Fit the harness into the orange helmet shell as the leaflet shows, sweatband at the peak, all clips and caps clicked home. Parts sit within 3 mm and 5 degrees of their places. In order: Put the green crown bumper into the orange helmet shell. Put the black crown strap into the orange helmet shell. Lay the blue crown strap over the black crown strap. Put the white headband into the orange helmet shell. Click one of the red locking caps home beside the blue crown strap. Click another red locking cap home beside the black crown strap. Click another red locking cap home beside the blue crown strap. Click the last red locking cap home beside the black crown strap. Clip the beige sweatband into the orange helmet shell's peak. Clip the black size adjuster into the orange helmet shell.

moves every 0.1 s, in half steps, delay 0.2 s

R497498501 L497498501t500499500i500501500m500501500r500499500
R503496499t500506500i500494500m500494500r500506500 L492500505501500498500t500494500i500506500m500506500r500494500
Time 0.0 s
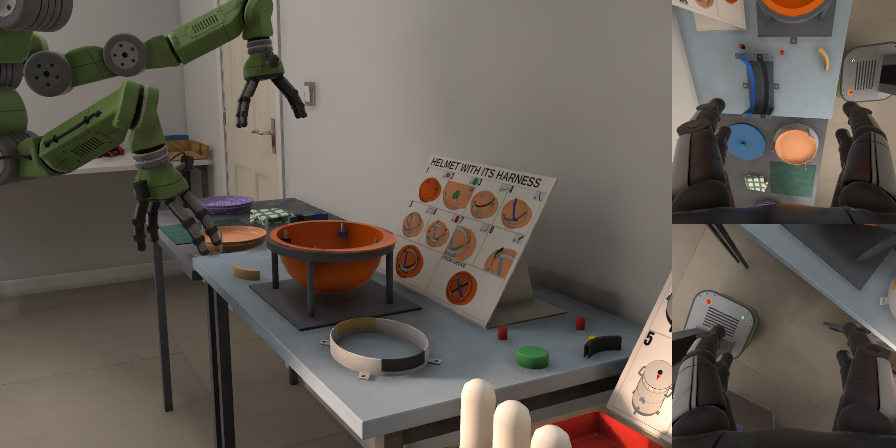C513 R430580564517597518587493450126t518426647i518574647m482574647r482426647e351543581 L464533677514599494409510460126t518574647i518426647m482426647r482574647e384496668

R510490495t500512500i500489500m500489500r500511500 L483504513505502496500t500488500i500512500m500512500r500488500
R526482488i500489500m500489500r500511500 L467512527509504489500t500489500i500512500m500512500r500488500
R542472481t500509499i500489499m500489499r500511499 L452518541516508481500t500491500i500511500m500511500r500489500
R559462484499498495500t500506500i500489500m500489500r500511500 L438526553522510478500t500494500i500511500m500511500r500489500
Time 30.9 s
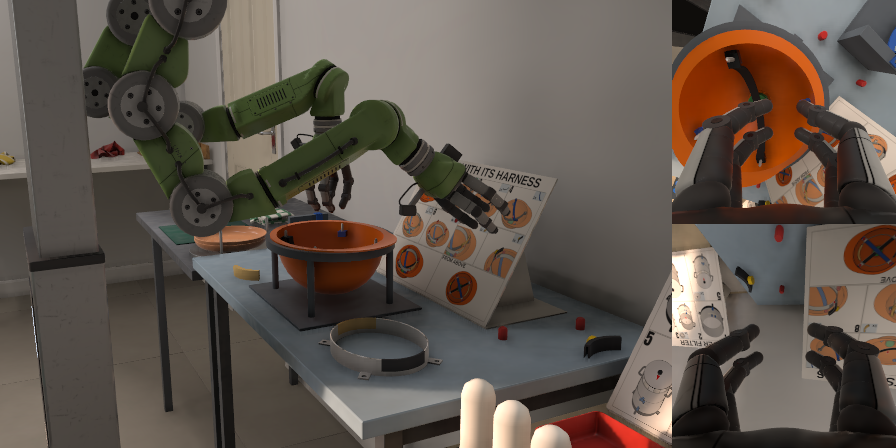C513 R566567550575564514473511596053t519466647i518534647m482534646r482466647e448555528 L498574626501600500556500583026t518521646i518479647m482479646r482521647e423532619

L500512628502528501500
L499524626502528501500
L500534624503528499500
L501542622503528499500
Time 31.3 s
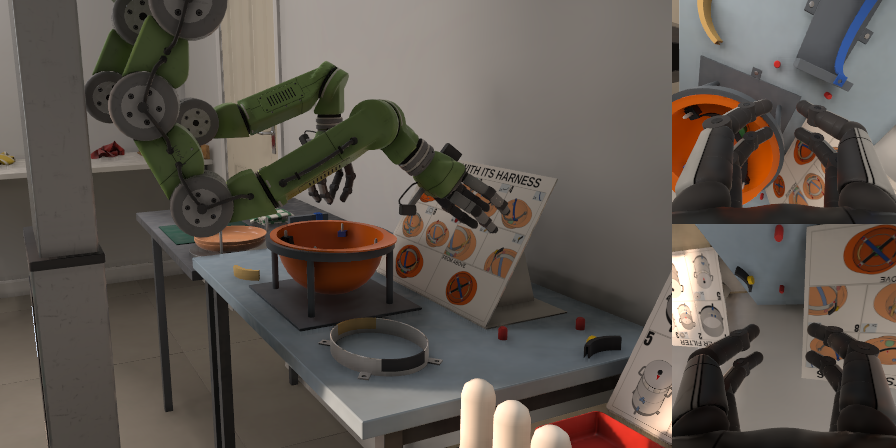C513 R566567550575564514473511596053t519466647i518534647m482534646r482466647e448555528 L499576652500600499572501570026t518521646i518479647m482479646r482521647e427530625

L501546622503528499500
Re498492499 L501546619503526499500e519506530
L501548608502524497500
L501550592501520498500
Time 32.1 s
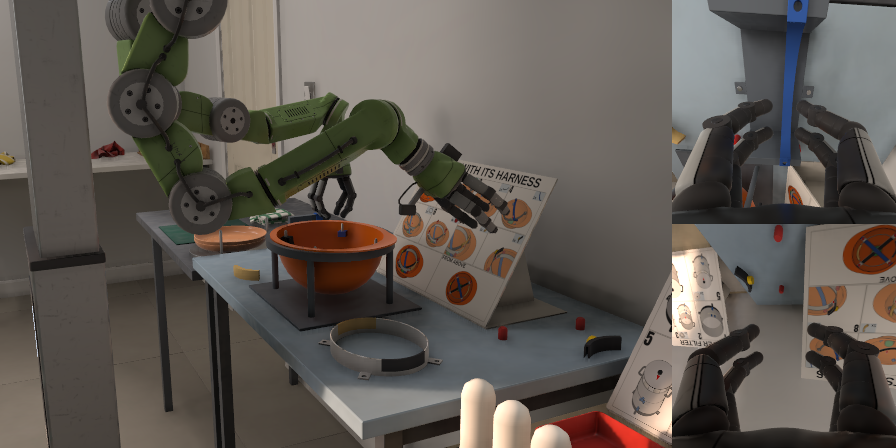C513 R566567550575564514473511596053t519466647i518534647m482534646r482466647e448554528 L499595693499600499590501543026t518521646i518479646m482479646r482521647e439531645

L499510497
hold
hold
L500498500
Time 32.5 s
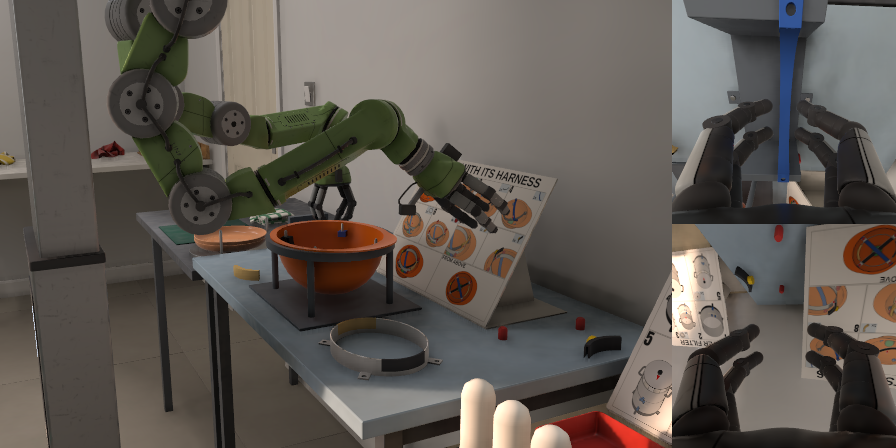C513 R566567550575564514473511596053t519466647i518534647m482534646r482466647e448554528 L499599695500600500591500542026t518521646i518479646m482479646r482521647e440533646

hold
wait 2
L498504499
L500510500
L502524501499502502500
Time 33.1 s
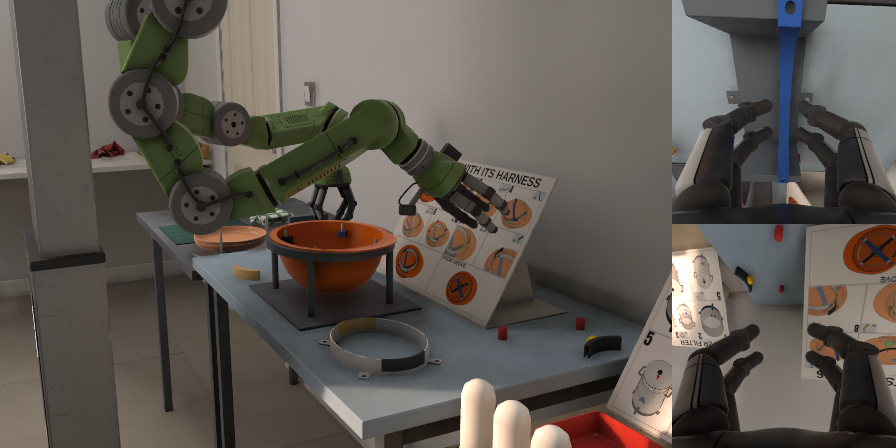C513 R566567550575564514473511596053t519466647i518534647m482534646r482466647e448554528 L500599695500600500591500542026t518521646i518479646m482479646r482521647e440533645

L502536501
L500550500
L500552500
L498544499
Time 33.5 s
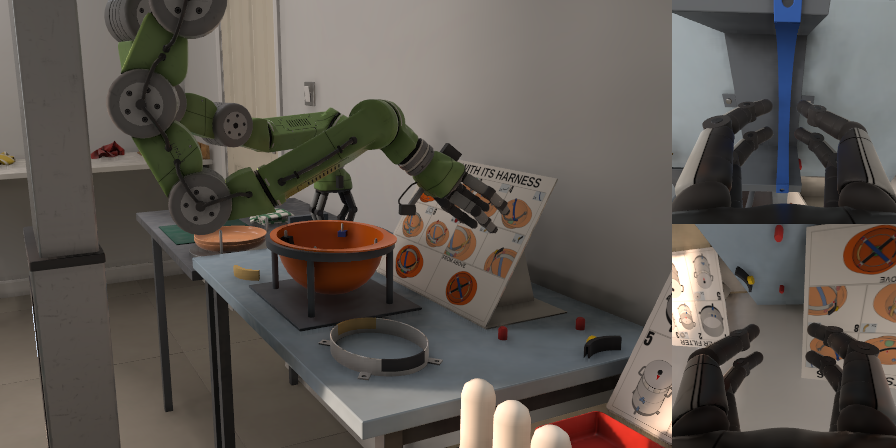C513 R566567550575564514473511596053t519466647i518534647m482534646r482466647e448554528 L500604695499600500591501541026t518521646i518479646m482479646r482521647e441534646

L497530498
L498516499
L498504499
hold
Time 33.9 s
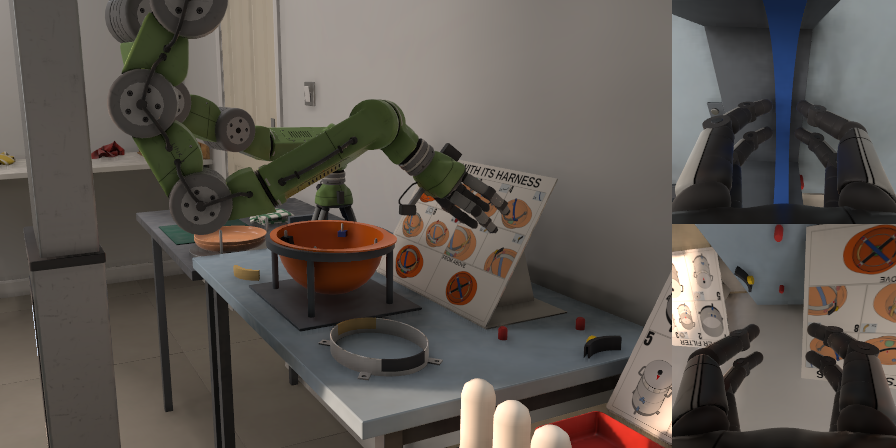C513 R566567550575564514473511596053t519466647i518534647m482534646r482466647e448554528 L500613695499600500591501541026t518521646i518479646m482479646r482521647e442537647

hold
Lt500498500i500503500m500502500r500497500
Lt500495500i500505500m500505500r500495500
hold
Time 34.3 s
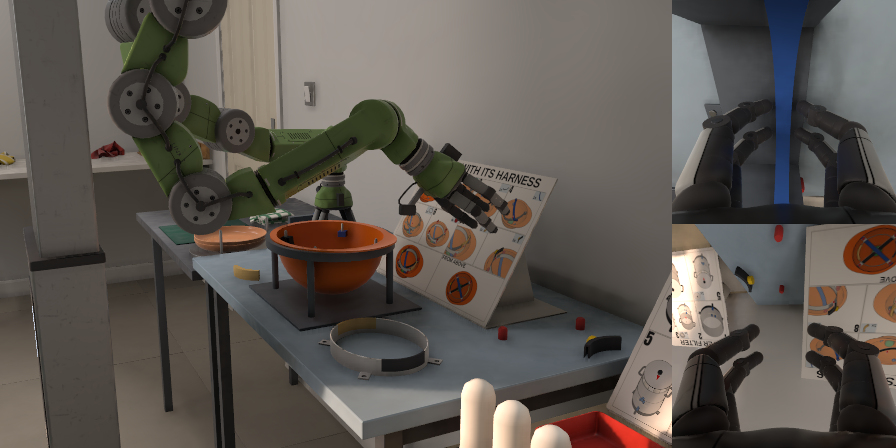C513 R566567550575564514473511596053t519466647i518534647m482534646r482466647e448554528 L500614695499600500591500541026t518521646i518479646m482479646r482521647e442537647

Lt500496500i500505500m500505500r500495500
Lt500496500i500505500m500505500r500495500
Lt500498500i500501500m500505500r500495500
Lt500498499i500503499m500503499r500497499
Lt500495498i500509497m500508497r500492497
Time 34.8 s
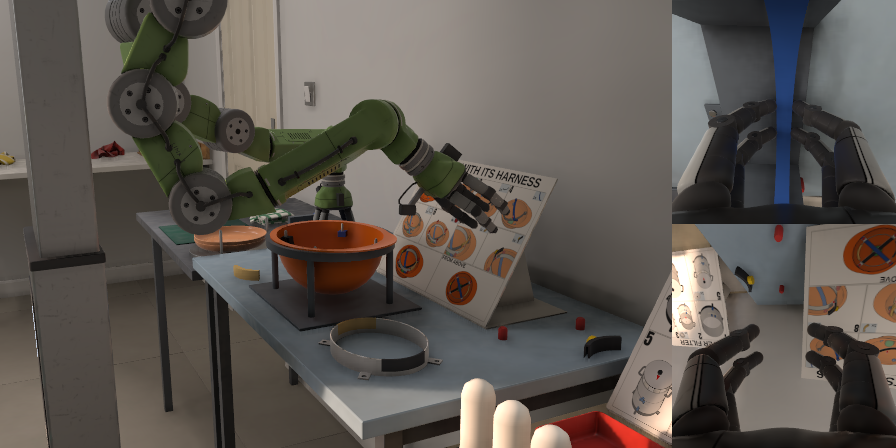C513 R566567550575564514473511596053t519466647i518534647m482534646r482466647e448554528 L500614695499600500591500541015t518516647i518484647m482484647r482516647e442537647

Li500510496m500508496r500491496
Lt500495498
Li500508497
Lr500492497
hold
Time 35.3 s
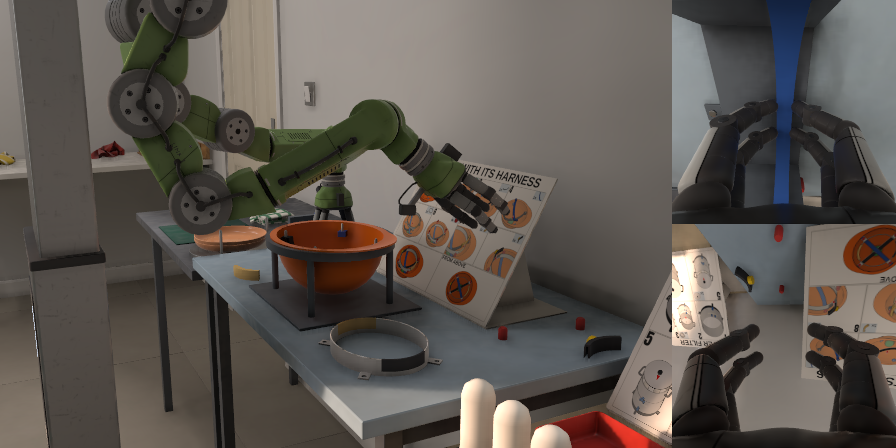C513 R566567550575564514473511596053t519466647i518534647m482534646r482466647e448554528 L500614695499600500591501541014t518515646i518486646m482485646r482515647e442537647

hold
L498490499
L498480499
L498458499
L498438499
L500418493500502500500
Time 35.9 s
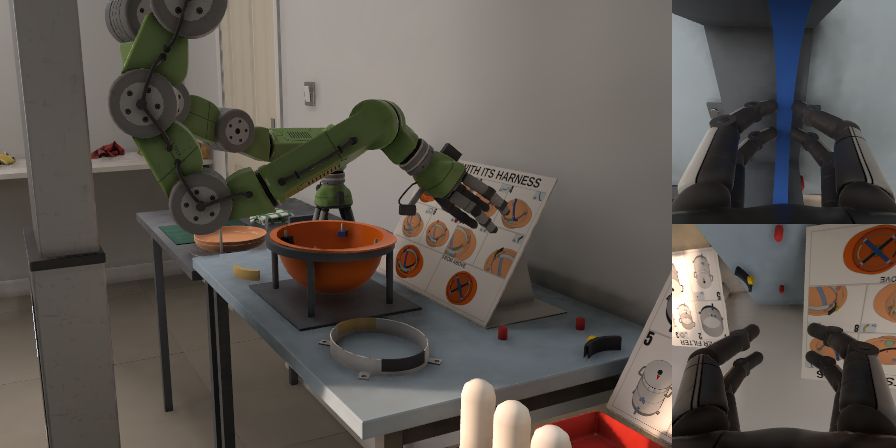C513 R566567550575564514473511596053t519466647i518534647m482534646r482466647e448554528 L500613695499600500591500541014t518515646i518486646m482485646r482515647e441537647

L498410480498504499500
L498414457498510499500
L497426435499514502500
L496438409499520502500
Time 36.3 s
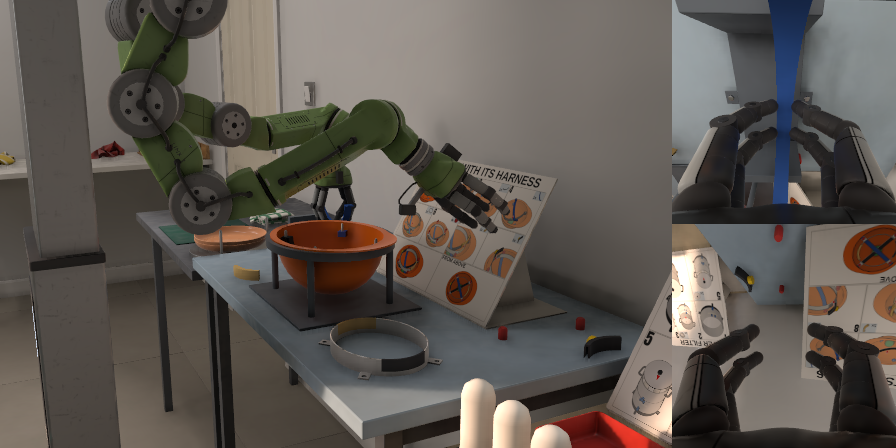C513 R566567550575564514473511596053t519466647i518534647m482534646r482466647e448554528 L500598694500600500592500540014t518515646i518486646m482485646r482515647e439533645

L496448390499524502500
L495454380499528502500
L496456379499528502500
L496460379499528502500
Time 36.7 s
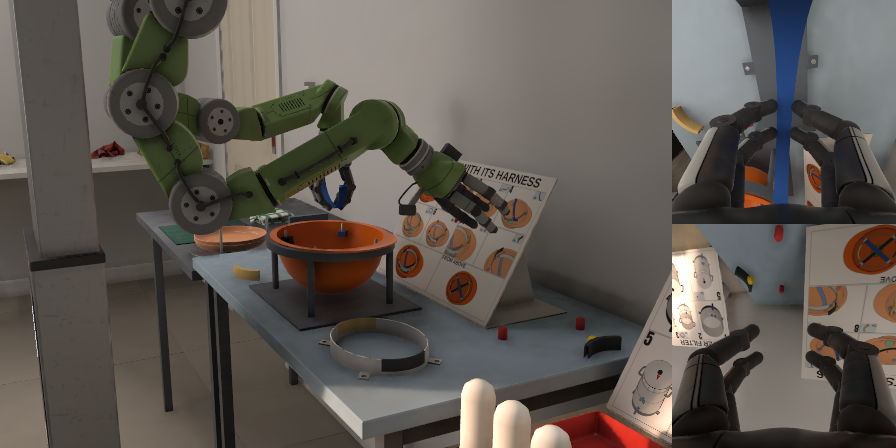C513 R566567550575564514473511596053t519466647i518534647m482534646r482466647e448554528 L500584677501600501596499528014t518515646i518486646m482485646r482515647e434531636

L496464379497528501500e479500462
L497474377496528502500e481506465
L496482374498528503500e485510467
Re500494500 L495490373499528502500e487512471
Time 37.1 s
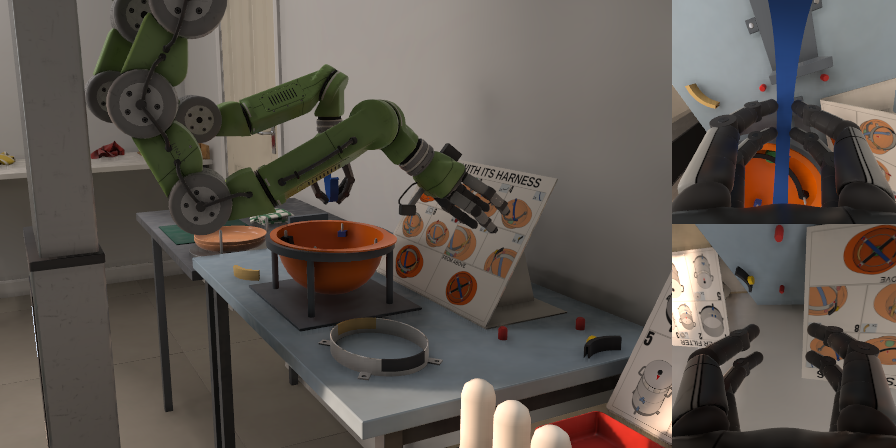C513 R566567550575564514473511596053t519466647i518534647m482534646r482466647e448555528 L499576653501600501600499509014t518515646i518486646m482485646r482515647e428530626

L495496373497528501500e489510472
L495504376497526501500e493506477
L495518385497524501500e497508477
Re502502501 L497536405497520501500e497516482
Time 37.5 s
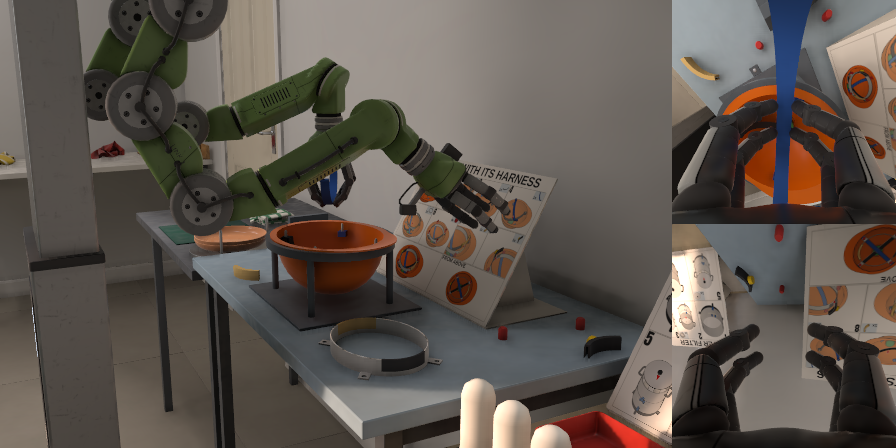C513 R566567550575564514473511596053t519466647i518534647m482534646r482466647e448554528 L499573627500600501599500489014t518515646i518486646m482485646r482515647e424532620

L497554428497516501500
L498572457498510499500
L497582477498506499500
L498578492
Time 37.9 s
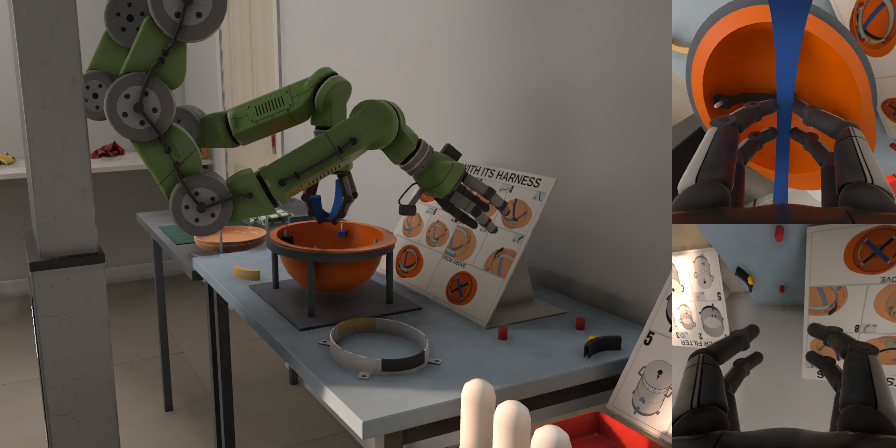C513 R566567550575564514473511596053t519466647i518534647m482534646r482466647e448555528 L498580607499600501597501475014t518515646i518486646m482485646r482515647e424535616

L497566498
L497546501
L497526501
L497510501
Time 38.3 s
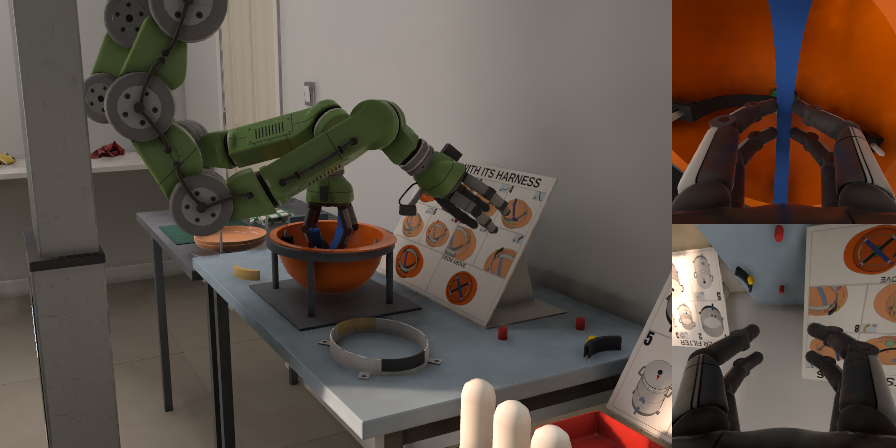C513 R566567550575564514473511596053t519466647i518534647m482534646r482466647e448555528 L498595605499600500596501473014t518515646i518486646m482485646r482515647e423542616

L497504501
hold
hold
hold
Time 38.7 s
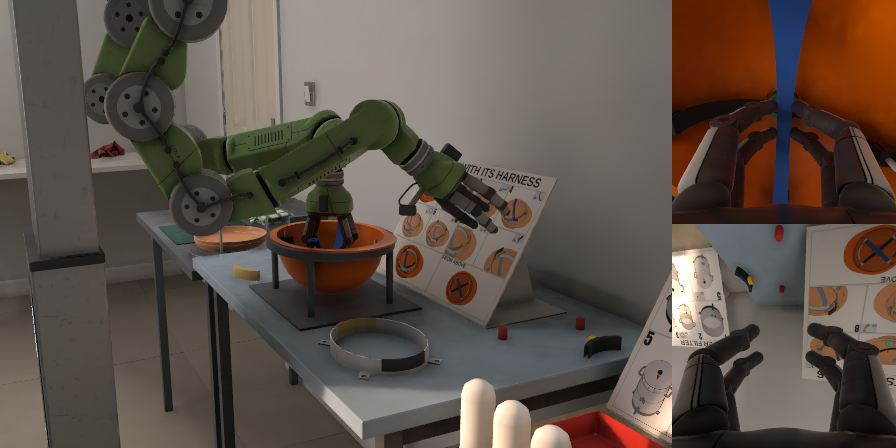C513 R566567550575564514473511596053t519466647i518534647m482534646r482466647e448555528 L498599605500600500596500473014t518515646i518486646m482485646r482515647e422544616

L498502499502500501500
L498504499502498504500
L498508499
L500512500501498503500
L499514502
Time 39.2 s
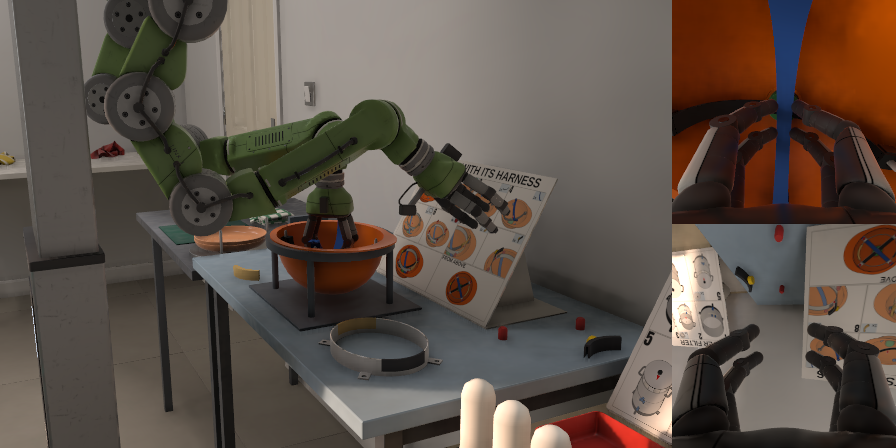C513 R566567550575564514473511596053t519466647i518534647m482534646r482466647e448555528 L498600605499600501596502473014t518515646i518486646m482485646r482515647e423543616

L497514501
L496516500
L498516499
L497514501
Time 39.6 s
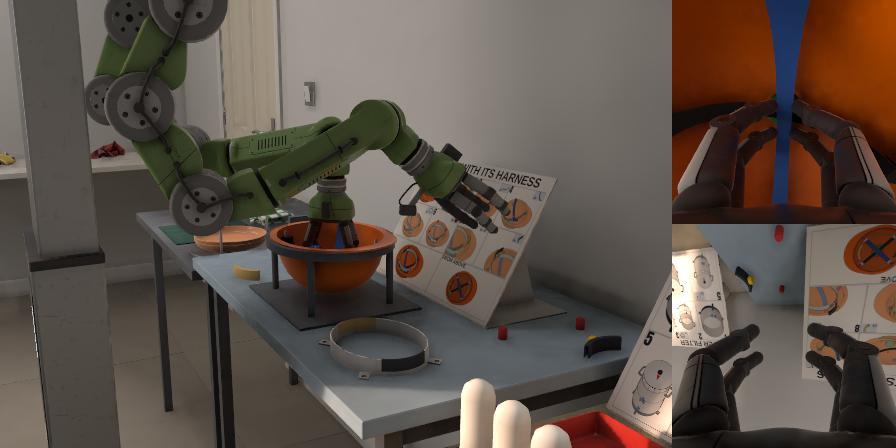C513 R566567550575564514473511596053t519466647i518534647m482534646r482466647e448555528 L498603605497600501597503474014t518515646i518486646m482485646r482515647e424544615

L497510501
hold
hold
hold
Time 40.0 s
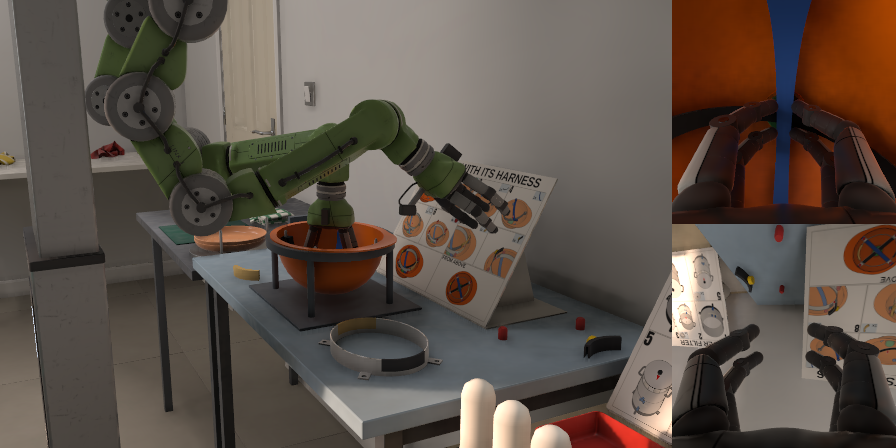C513 R566567550575564514473511596053t519466647i518534647m482534646r482466647e448555528 L498606605497600501596503474014t518515646i518485646m482485646r482515647e424545615

Rt500506500i500494500m500495500r500506500 Lt500497499i500504499m500503499r500496499
Rt500512500i500489500m500489500r500511500 Lt500499500i500501500m500501500r500499500
Rt500512500i500488500m500488500r500512500 Lt500501500i500499500m500499500r500501500
Rt500512500i500488500m500488500r500512500 Lt500502500i500498500m500499500r500502500
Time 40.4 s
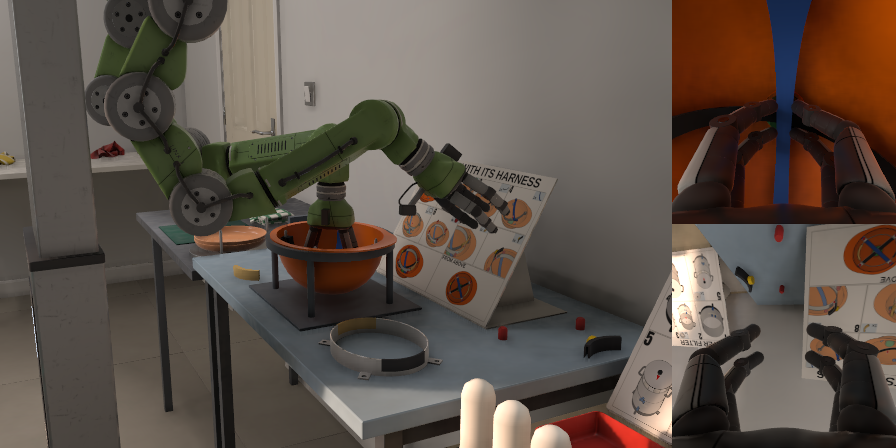C513 R566567550575564514473511596047t519468647i518532647m482532646r482468647e448555528 L498606605497600501597503474014t518515646i518485647m482485646r482515647e424545615

Rt500506500i500495500m500495500r500505500 Lt500503500i500498500m500498500r500502500
Rt500505500i500495500m500495500r500505500 Lt500503500i500497500m500497500r500503500
Rt500503499i500496499m500497499r500504499 Lt500503500i500496500m500497500r500504500
Rt500510496i500486495m500487495r500514495 Li500495500r500505500
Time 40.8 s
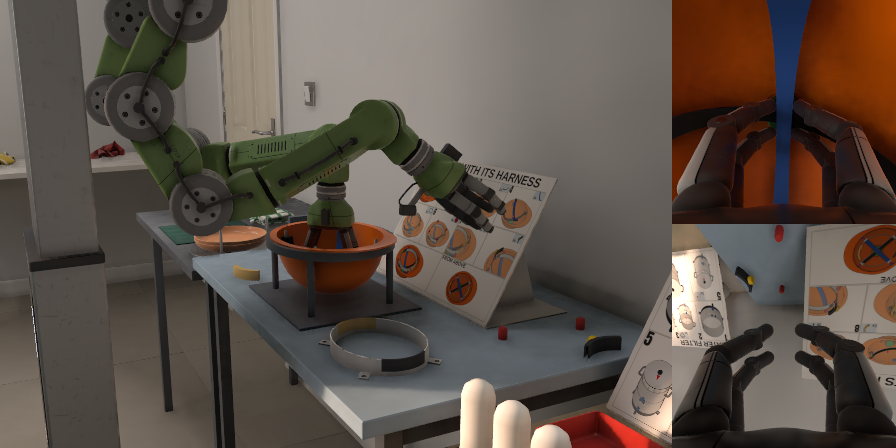C513 R566567550575564514473511596023t519481647i518520647m482521646r482480647e448555528 L498606605497600501596503474019t518518647i518483647m482483646r482517647e424545615

Rt500502500i500498500m500499500r500502500 Lr500505500
Rt500498501m500500501 Li500496500r500505500
hold
Ri500503501 Lr500504501
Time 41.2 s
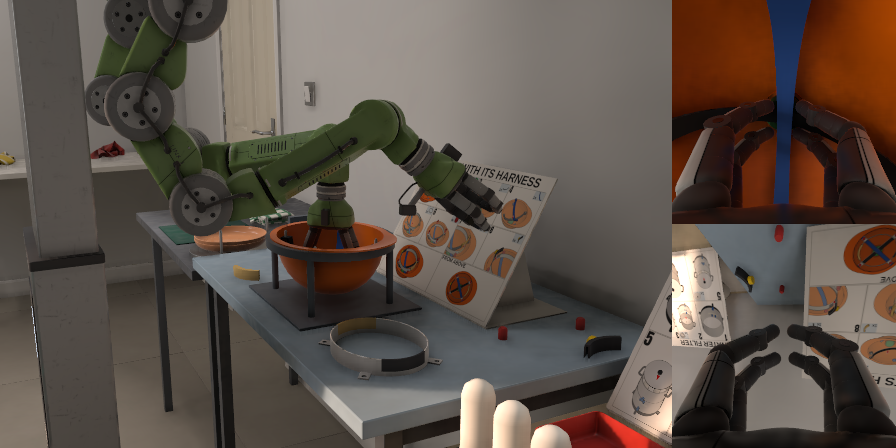C513 R566567550575564514473511596009t519487645i518513645m482514645r482487645e448555528 L498606605497600501596503474024t518520647i518481646m482480646r482519646e424545615

R494504499504504505500 L498496499
R486514496512512512500 L498490499
R475530492521524524500 L500474500i500498501
R462548486531538537500 L499452502r500500501
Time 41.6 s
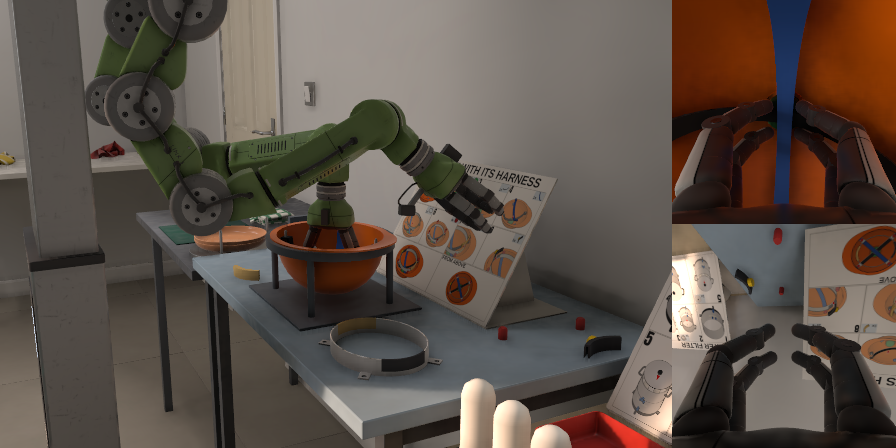C513 R565568550574566513475508596017t519483647i518517646m482517646r482484646e448555528 L498605605497600501596503474025t518520646i518479646m482480646r482521646e424545615

R452560483537552548500 L497430501i500501500m500499500r500499500
R448566482536562552500 L497414501r500498500
R446570481533566555500 L502406508503498499500
R446572481528570554500 L508410521505494496500
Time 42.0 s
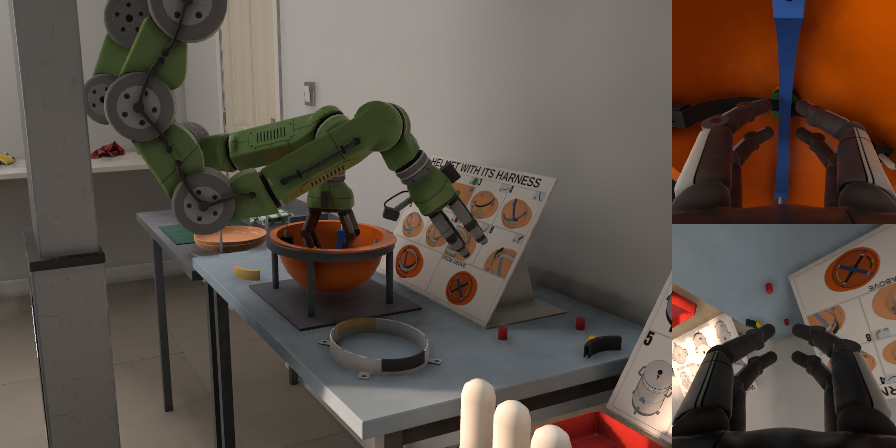C513 R557579547558581510505484599017t519483647i518517646m482517646r482483647e449554529 L498595605498600501597502474026t518520646i518478647m482480646r482522647e424542615

R447570480520572552500 L516424543508488491500t500501500
R449570481514574550500 L525440567511482486500
R448570482509574547500 L533456585514478480500
R453566486505568543500 L537474597514474476500
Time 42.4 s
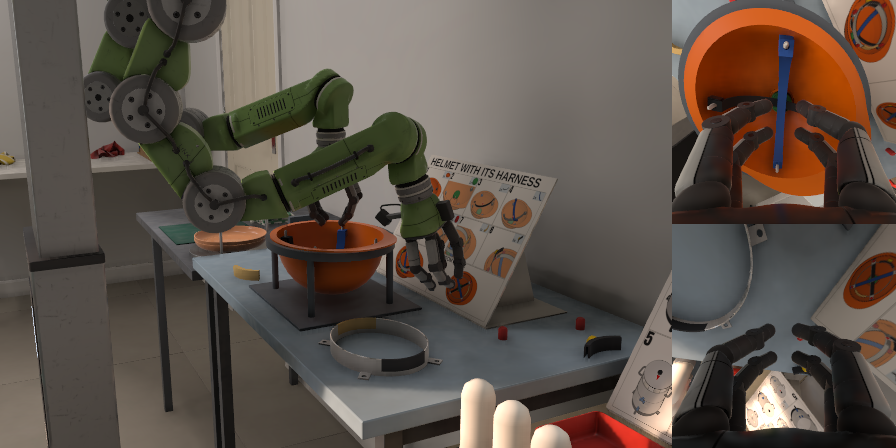C513 R546594542529596505559479578018t519483647i518517646m482517646r482483647e453554529 L501578611503600505598498480026t518521646i518479646m482479646r482521647e425535616

R463554487501554533500 L536484603516472473500
R476538490499534521500 L533488608515472472500
R486520496498516511500 L527490610513474471500
L522492611512474468500
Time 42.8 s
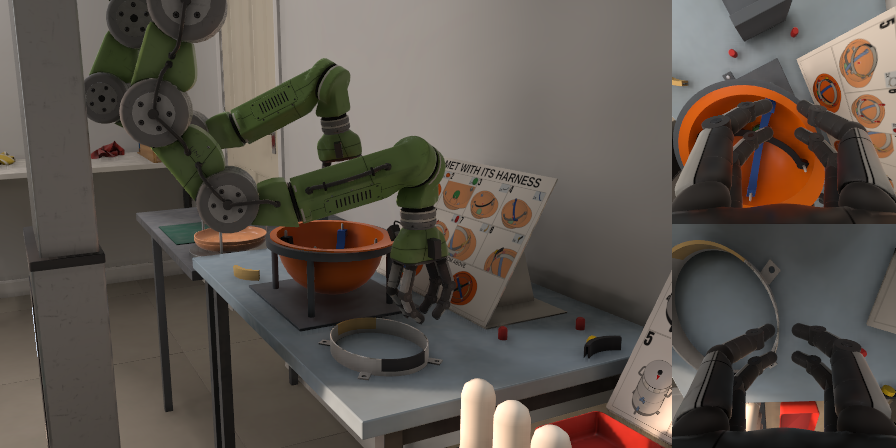C513 R537607539503600501590497544018t519483647i518517646m482517646r482483647e458554530 L509572631517597516598483497026t518521647i518479646m482479646r482521647e426537618

R497500501 L516494613512474468500
R497498501500500500500 L510494616511474467500
L502492618512476465500
L493492617510476464500
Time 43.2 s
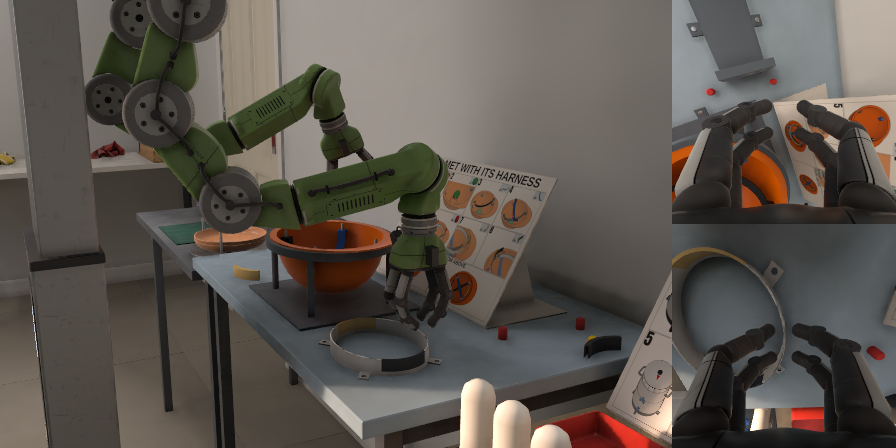C513 R536609539500600500591500541018t519483647i518517646m482517646r482483647e459554530 L514571654533590528592462512026t518521647i518479646m482479646r482521647e424542621

L483494618508476463500
L476494618507476462500
L471494611506478464500
L472494597503482467500
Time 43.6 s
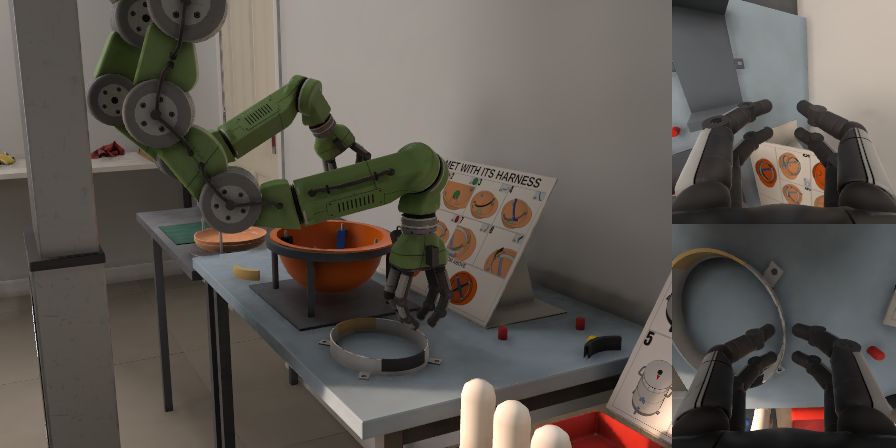C513 R536609539500600500591500541018t519483647i518517646m482517646r482483647e459554530 L513569679548578539577441524026t518521647i518479646m482479646r482521647e419547624

R498500499 L475496576505486473500
L481496551502490480500
L488498528502494489500
hold
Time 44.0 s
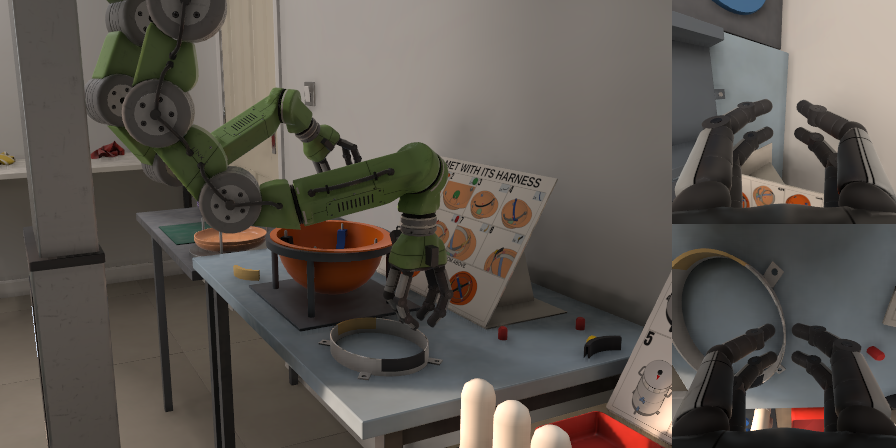C513 R536609539500600500591500541018t519483647i518517646m482517646r482483647e459554530 L509568698558566547560426531026t518521647i518479646m482479646r482521647e414551624

L497500501501500498500
L498498499
hold
hold
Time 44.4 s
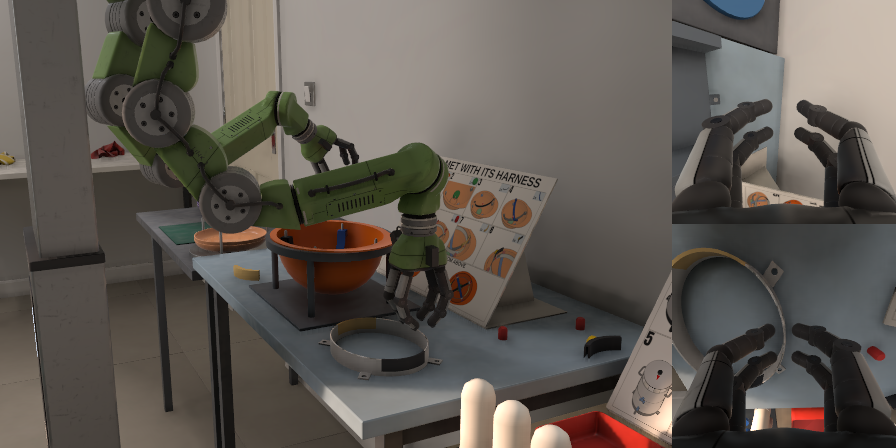C513 R536609539500600500591500541018t519483647i518517646m482517646r482483647e459554530 L508568700560564548557424531026t518521647i518479646m482479646r482521647e413552624

R497504501
R497512501
R497522501
R498528499
R497526501
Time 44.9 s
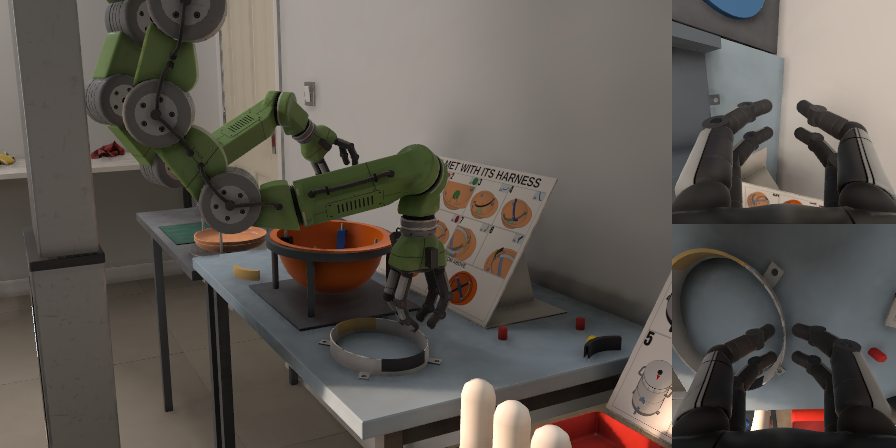C513 R535610539500600500591500541018t519483647i518517646m482517646r482483647e459555530 L508568700560564548557424531026t518521647i518479646m482479646r482521647e413552624

R498518499
R498508499
R498502499
hold
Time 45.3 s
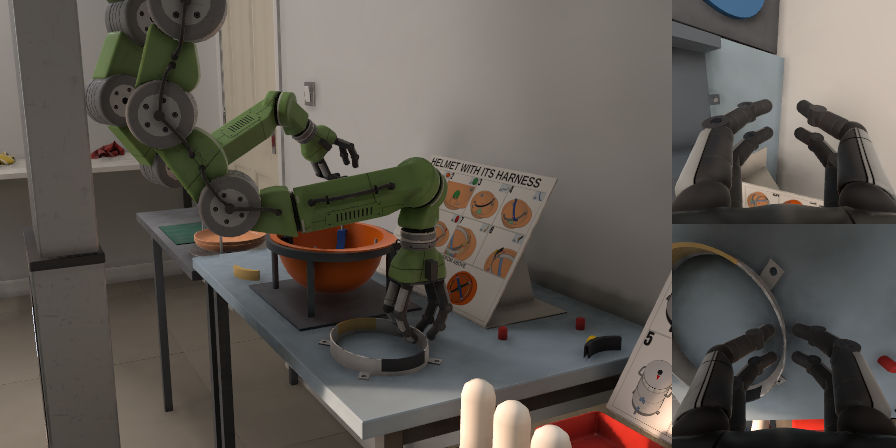C513 R535615539500600500591500541018t519483647i518517646m482517646r482483647e459556530 L508568700560564548557424531026t518521647i518479646m482479646r482521647e413552624

hold
Rt500505500i500495500m500496500r500505500
hold
Rt500505500m500496500r500505500
Rt500505500i500495500m500496500r500505500
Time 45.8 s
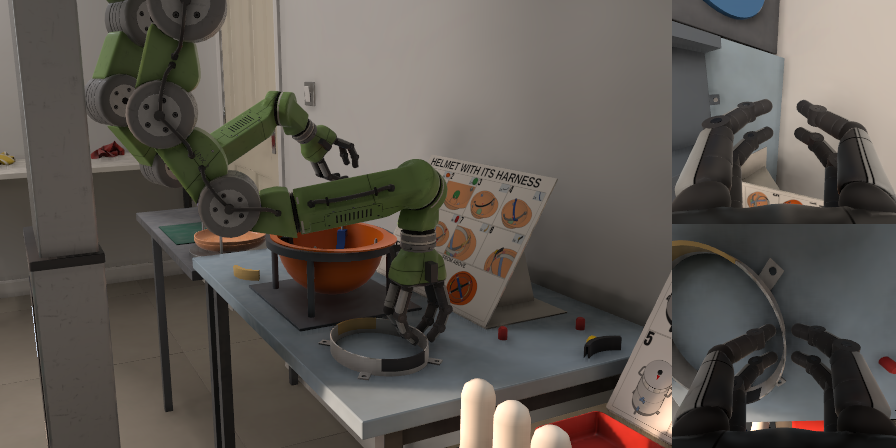C513 R535615539500600500591500541014t519485647i518515647m482515646r482485647e459556530 L508568700560564548557424531026t518521647i518479646m482479646r482521647e413552624

Rt500505500i500495500m500496500r500505500
Rt500505500i500495500m500496500r500505500
Rt500505500i500495500m500496500r500505500
Rt500501500i500499500m500496500r500504500
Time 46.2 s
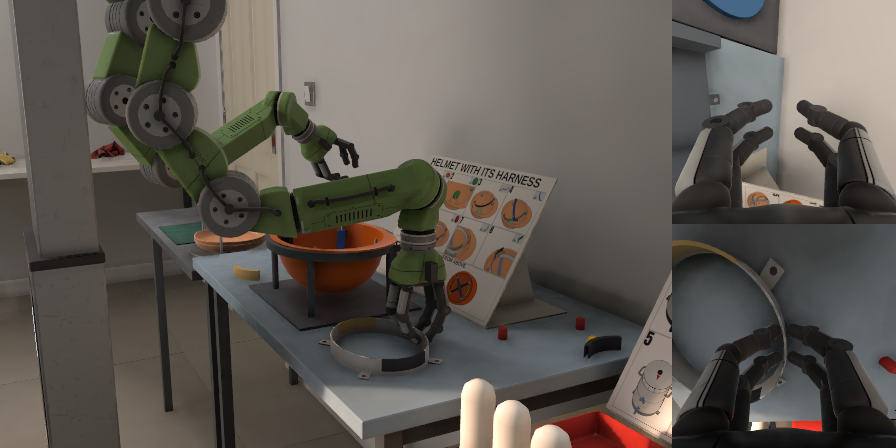C513 R535615539500600500591500541002t519492647i518509647m482511646r482491647e459556530 L508568700560564548557424531026t518521647i518479646m482479646r482521647e413552624

Rt500502499i500498499m500499500r500501499
Rt500511494i500484492m500486493r500515492
Rt500521488i500470482m500472483r500529482
Rt500528482i500462473m500464474r500537473
R498494499t500526483i500463474m500465475r500536474
R498486499m500465476r500535475
R499470502500498500500
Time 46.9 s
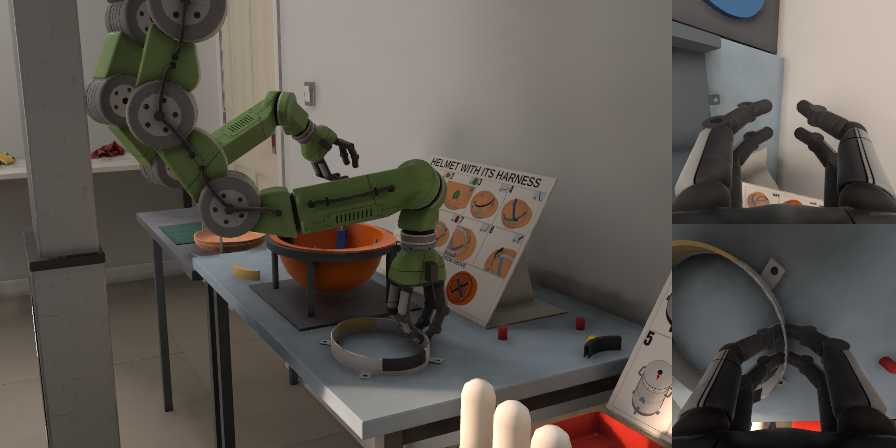C513 R535615539500600500591500541000t519495646i518507646m482507645r482495646e459556530 L508568700560564548557424531026t518521647i518479646m482479646r482521647e413552624

R498448503500490500500t500525484
R500426507498476499500e506472501 Le502502501
R501408514501456498500
R501398522501436498500
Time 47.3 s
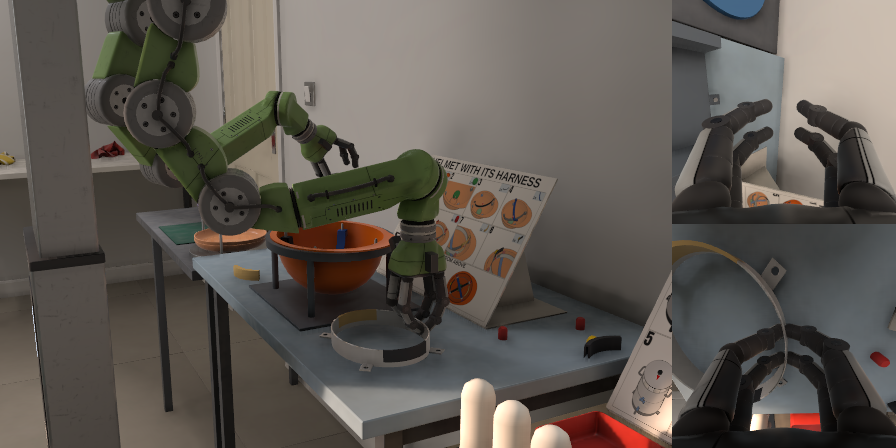C513 R535610540500600500590500543000t519495646i518507646m482507645r482495646e459555530 L508568700560564548557424531026t518521647i518479646m482479646r482521647e413552624

R501394526498420499500
R502396532498412499500
R503402537498408499500
R502418550498408499500
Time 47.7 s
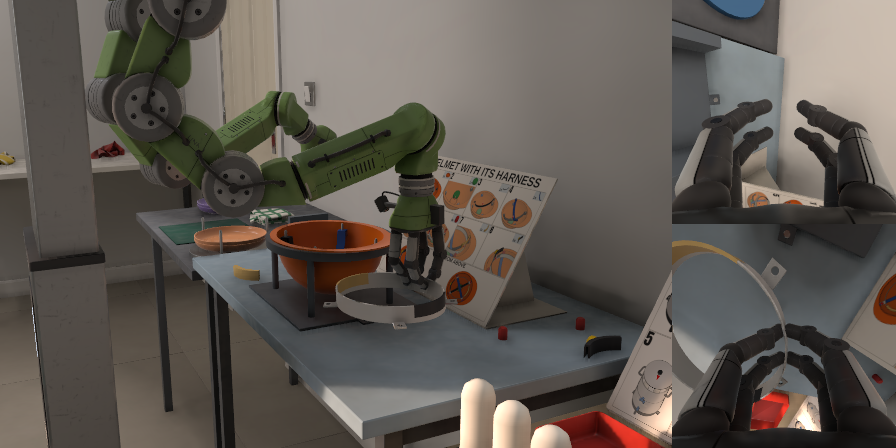C513 R536590544502600500566498575000t519495646i518507646m482507645r482495646e461547531 L508568700560564548557424531026t518521647i518479646m482479646r482521647e414552624

R502438567498408499500
R496462584498410499500
R487480599498410499500e511470525 Le500502500
R475492604499410497500
